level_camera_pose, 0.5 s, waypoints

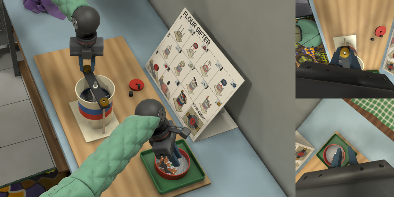R 181 1211 872, 46 88 -9, -19 0 -98, 20. L -123 1177 1222, 0 100 0, 100 0 7, 27. Base. Camera 1369, 6 73 68, 100 -7 0
R545803468546588491481500402020 L469794556500600500600500507027 B500500500

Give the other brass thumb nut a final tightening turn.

L469794556500600500599500486000
